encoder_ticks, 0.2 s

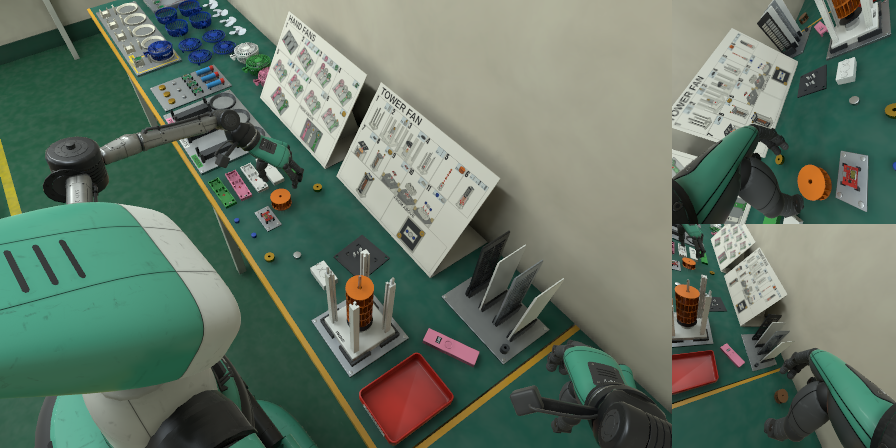R joints 116 89 -85 109 106 -76 -11, 448 -362 333, 1 0 -100, 84 54 1, 66, tips 15 6 124, 24 87 125, 7 87 125, -10 40 66, -21 39 60. L joints 75 80 -78 85 116 -52 -61, 517 423 99, 9 7 -99, -61 79 0, 66, tips 15 -6 124, 24 -87 126, 6 -87 125, -10 -40 66, -22 -39 60. Torso joints 244. Base. Camera 102 -333 985, 38 48 -79, 76 -65 -4
3373,3065,1081,3284,3249,1182,1926,66,15,6,124,24,87,125,7,87,125,-10,40,66,-21,39,60,2896,2955,1158,3020,3364,1462,1348,66,15,-6,124,24,-87,126,6,-87,125,-10,-40,66,-22,-39,60,244,0,0,2048

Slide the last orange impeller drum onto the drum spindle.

3373,3065,1081,3285,3249,1182,1925,67,15,5,124,24,87,125,7,87,125,-10,40,66,-21,39,60,2872,2940,1155,2986,3381,1475,1300,66,14,-6,124,24,-87,126,6,-88,125,-10,-40,66,-21,-39,60,244,0,0,2048
